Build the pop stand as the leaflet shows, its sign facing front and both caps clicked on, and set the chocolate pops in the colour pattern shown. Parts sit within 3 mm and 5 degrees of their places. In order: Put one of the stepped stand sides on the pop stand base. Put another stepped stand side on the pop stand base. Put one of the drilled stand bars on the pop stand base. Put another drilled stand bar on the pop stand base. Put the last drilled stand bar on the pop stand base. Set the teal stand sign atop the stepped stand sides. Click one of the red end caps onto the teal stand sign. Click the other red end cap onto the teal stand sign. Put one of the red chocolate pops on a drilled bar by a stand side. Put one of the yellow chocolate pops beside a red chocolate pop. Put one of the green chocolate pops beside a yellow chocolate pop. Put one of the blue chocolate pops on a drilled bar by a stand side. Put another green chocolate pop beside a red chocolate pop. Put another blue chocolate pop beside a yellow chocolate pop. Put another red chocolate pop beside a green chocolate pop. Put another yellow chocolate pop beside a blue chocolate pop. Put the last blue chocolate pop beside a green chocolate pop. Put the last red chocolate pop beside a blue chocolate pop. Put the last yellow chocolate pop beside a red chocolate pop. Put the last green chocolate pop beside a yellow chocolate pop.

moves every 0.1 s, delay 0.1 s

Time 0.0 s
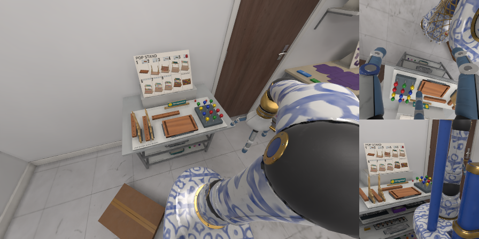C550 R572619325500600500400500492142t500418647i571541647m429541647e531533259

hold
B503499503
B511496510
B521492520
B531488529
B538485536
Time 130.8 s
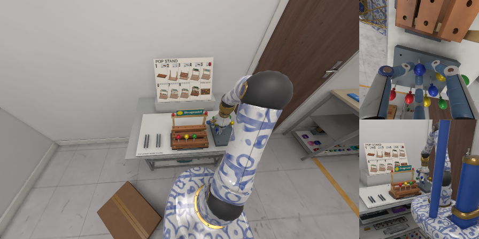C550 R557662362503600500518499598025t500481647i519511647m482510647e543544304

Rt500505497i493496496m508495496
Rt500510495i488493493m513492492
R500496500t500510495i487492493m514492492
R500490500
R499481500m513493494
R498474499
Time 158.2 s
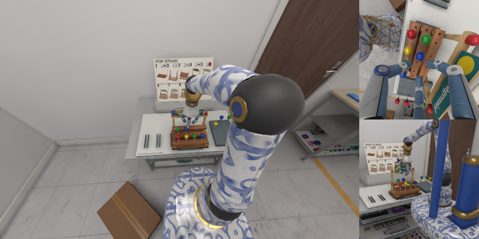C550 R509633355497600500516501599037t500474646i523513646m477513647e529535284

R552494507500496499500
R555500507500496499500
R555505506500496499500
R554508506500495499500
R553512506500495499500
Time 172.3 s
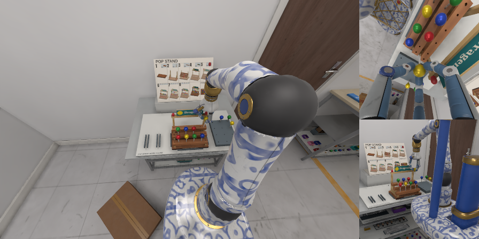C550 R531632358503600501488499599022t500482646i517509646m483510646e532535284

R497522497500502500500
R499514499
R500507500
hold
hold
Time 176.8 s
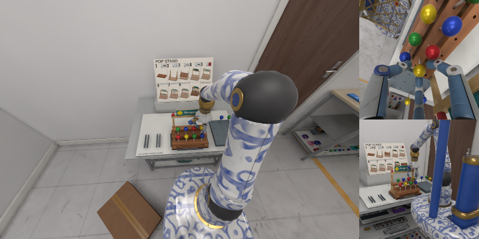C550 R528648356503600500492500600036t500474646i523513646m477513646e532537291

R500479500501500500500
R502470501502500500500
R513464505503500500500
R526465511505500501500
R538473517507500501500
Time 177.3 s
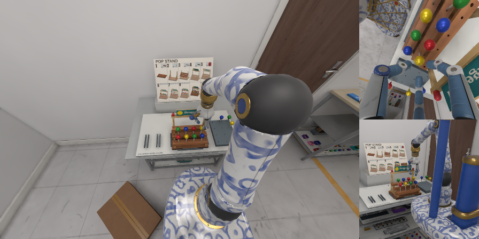C550 R530636357503600503492497600037t500474646i523513646m477513646e532535284

R544484520508500501500
R547496523509500501500
R548505526510500501500
R544515526510500501500
R540522527511501500500
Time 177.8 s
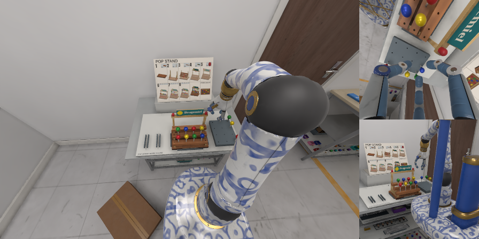C550 R552630368500599517492483598037t500474646i523513646m477513646e536536285

R534531527511501500500
R528537527510500500500
R520542525509500501500
R513545523508500501500
R506541518506500500500
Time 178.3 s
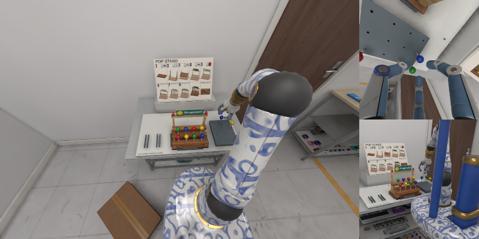C550 R568646383499594533493467594037t500474646i523513646m477513646e546542299

R501535515504500500500
R499525510
R498515506
R499507502
R499503501
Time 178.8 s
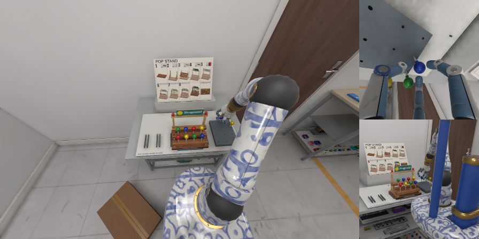C550 R570661390498593538493462592037t500474646i523513646m477513646e552549308

hold
hold
R500500500
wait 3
Rt500504500i496498500m504498500
R500501500i492496500m508496500
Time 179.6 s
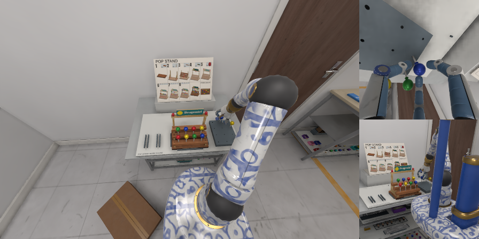C550 R570662390498592538493462592037t500474646i523513646m477513646e552549309

Rt500504500i497498500m503498500
Rt500504500i497498500m503498500
Rt500504500i497498500m503498500
Rt500501500i499499500m501500500
Rt500503498i495497497m505497497
R500499500t500507496i490494494m510494494
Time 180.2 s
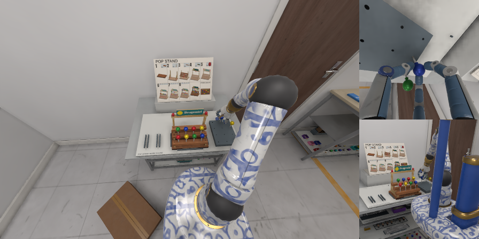C550 R570662390498592538493462592024t500480647i517510647m483510647e552550309

R500495500t500509495i488493493m512493493
R500488500t500509496m511494494
R500477499i489494495m511494495
R499466498
R497455494501500500500
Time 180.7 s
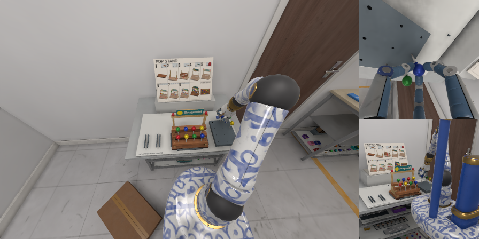C550 R570657390498592538493462592021t500481645i516509645m484509645e551548307

R495450490
R492448487
R488448485500500500500
R483450483
R477452481500500500500
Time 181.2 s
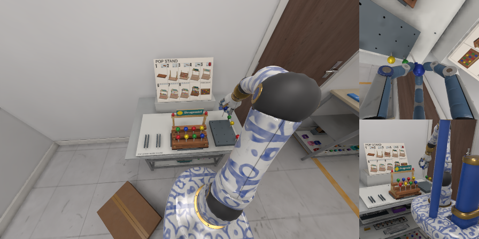C550 R566632385499592540493460591021t500481645i516509645m484509645e543538291

R471457480501500500500
R465463479
R460469478
R455476478
R451484478500500501500
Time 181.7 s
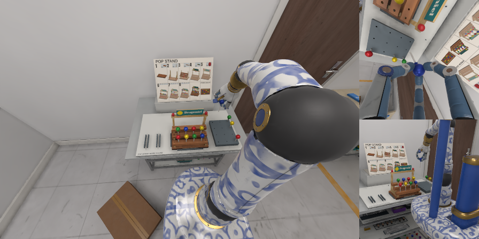C550 R551611374499591541493459591021t500481645i516509645m484509645e534533272

R448491478501500501500
R447498479
R447505482500499500500
R447512485
R448518486
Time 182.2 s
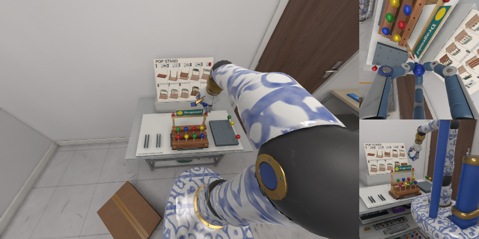C550 R525607363499590543493457590021t500481645i516509645m484509645e528533257

R450523488501500501500
R452529492
R457535498
R464540503
R475538507
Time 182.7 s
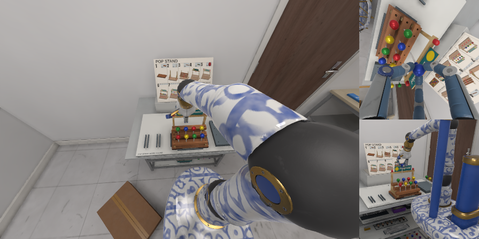C550 R500621358499590544493456590021t500481645i516509645m484509645e527533261

R484534509501499500500
R492525509
R497516506
R501508503
hold
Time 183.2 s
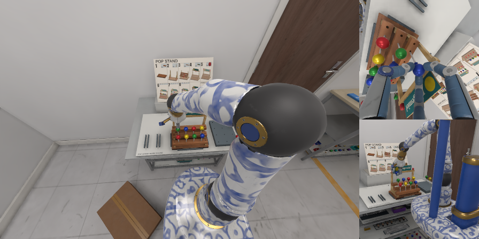C550 R492636361499590544492456589021t500481645i516509645m484509645e528534276

hold
hold
R500500500
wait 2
R501500500500500501500
R502500502500500502500
R502501502499500502500
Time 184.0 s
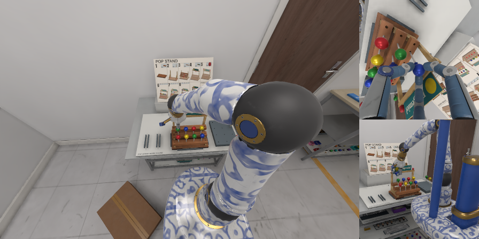C550 R492636362498590544492456589021t500481645i516509645m484509645e528534277

R501502502
R500502501
R500502500t500508497i490493495m511493495
R500502499
hold
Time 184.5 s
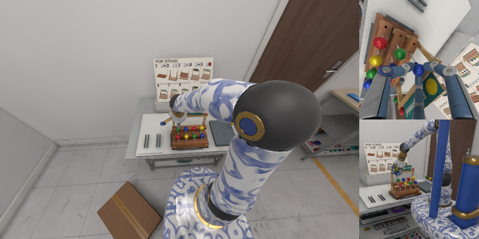C550 R492637362497590544493456590021t500481645i516509645m484509645e528534278

R500501500
R500501500
R500502500
hold
R500502500
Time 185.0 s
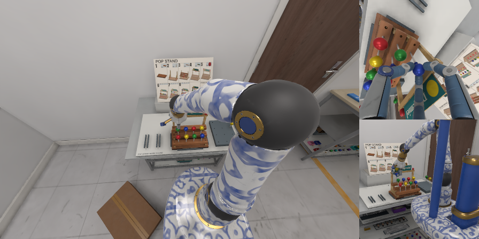C550 R492638362497590544493456590021t500481646i516508645m484508646e528534279

R499504500499500500500
R499505500
R499505501498500500500
R499505500
R499505501498500500500e504502509
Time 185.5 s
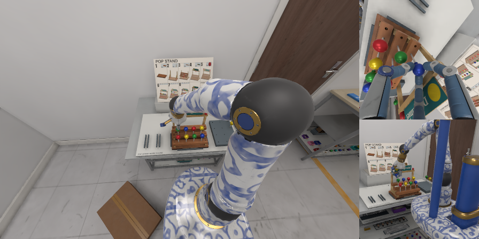C550 R492640362497591542493458590021t500481646i516508645m484508646e528535281

R499504500
hold
R500500500
Ri489494494m509492494
hold
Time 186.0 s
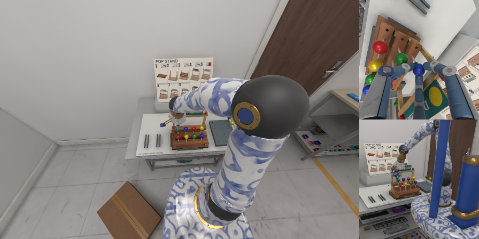C550 R492642363497591541493459591021t500481646i516508645m484509646e529535283

hold
hold
hold
Rt500506497i492495496m508495496
R499500500t500502499i497498499m503498499
Rt500499500i501500500m499500500
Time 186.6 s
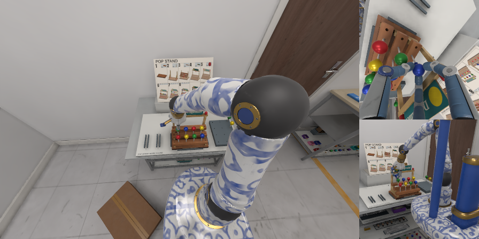C550 R492642363497591541493459591022t500480646i516509645m484508645e529535283

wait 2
Rt500501500
Ri499500500m501499500
Rt500499500i501501500m499501500
Rt500498500
R500499500m498500500
Rm499500500
hold
R500496498i501501500
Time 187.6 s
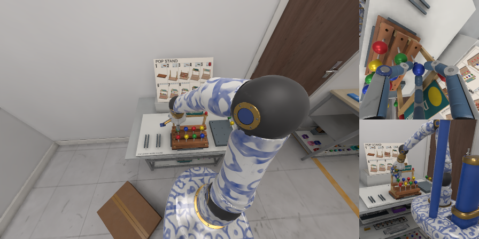C550 R491641363497591541493459591027t500477646i518510646m481510645e529535283

R501491496t500499500i502501500m499502500
R502482491i502501501m498502501
R505475488i502501501
R518476485
R532481484t500499500i501501500
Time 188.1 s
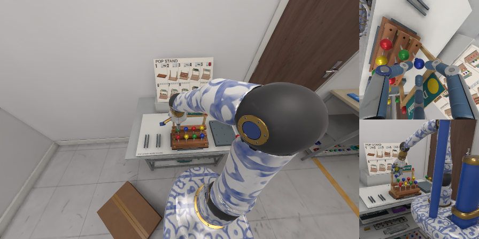C550 R492635359497591541493459591031t500476646i520511646m480511646e528533274

R544490485
R550496487500500500500
R553502488
R554504488
R554507490
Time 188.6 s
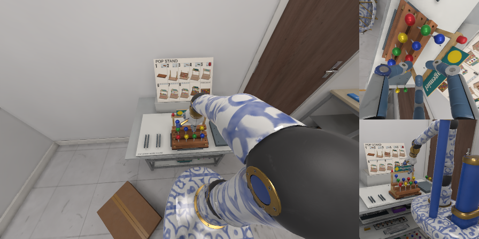C550 R514630352496591541493458591033t500476646i521512646m479512646e526533256

R554509491
R555511492
R554513492
R554515493
R554515493
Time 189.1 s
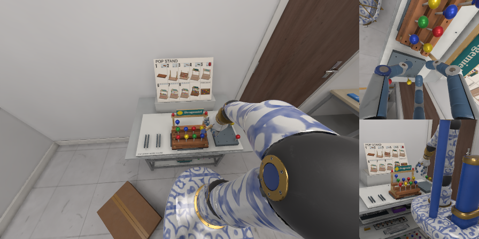C550 R542635348496591541493458591033t500476646i521512646m479512646e529533256

R554517494
R553519495
R552521496
R551523497
R548527500
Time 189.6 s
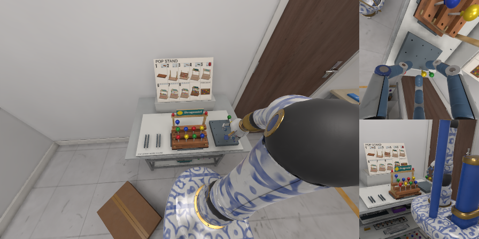C550 R569643346496591541493459591033t500476646i521512646m479512646e536533269

R542530503500500498500
R528532507
R515530509
R505523508
R500515506
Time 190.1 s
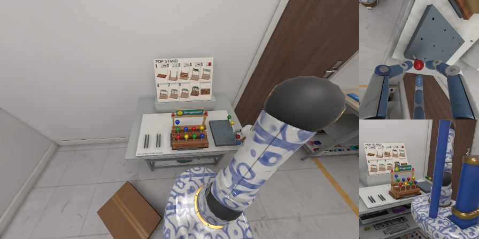C550 R587658348497591541493459591033t500476646i521512646m479512646e548539289

R499507503
hold
hold
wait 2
R500501501t500504500i496498500m504498500
hold
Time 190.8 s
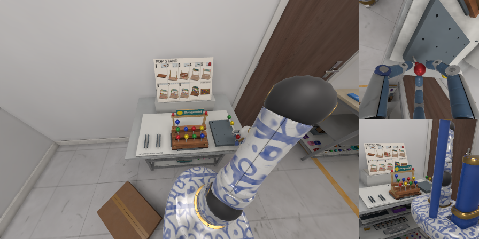C550 R587662350497591541492459591033t500476646i521512646m479512646e551540292

Ri496498500m504498500
Rt500504500i496498500m503498500
Rt500501500i497498499m503499499
R500500501t500504498i493496496m507496496
Rt500508496i488493493m512493493
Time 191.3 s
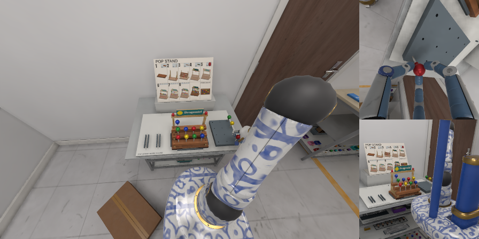C550 R587662350497591541493459591024t500480646i517510647m483510647e551540293

R500499500i488493493m513493493
R500495500t500508496i489494494m512494494
R500488500
R500477500
R498467500
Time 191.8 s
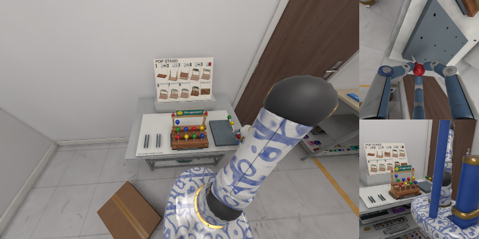C550 R587659350498591541492459591021t500481645i516509645m484508645e549540291

R489459502
R479456504
R468458506
R461463506501500501500
R455469508
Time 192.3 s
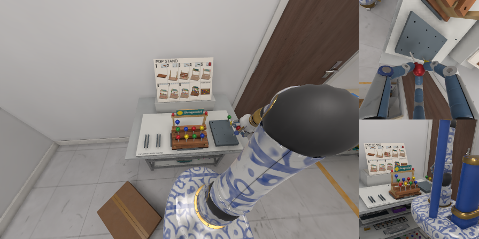C550 R577638352498591542493458591021t500481645i516509645m484508645e539534276

R452472508501500500500
R450477509
R448480509
R447484509501500501500
R447486509
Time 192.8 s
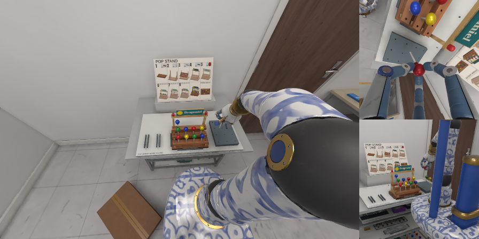C550 R552626356499590543492457590021t500481645i516509645m484508645e533533260

R446490509
R445493509501499501500
R445498509
R446503509501500501500
R447511509
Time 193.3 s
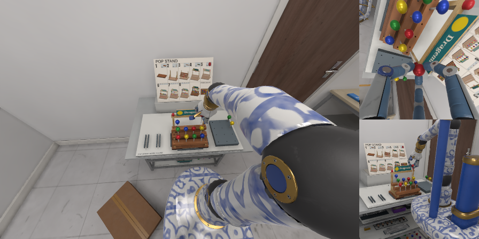C550 R523622360498590544492456589021t500481645i516509645m484508645e530533258

R451518509
R463525506
R476528504501499501500
R489524502
R496516500
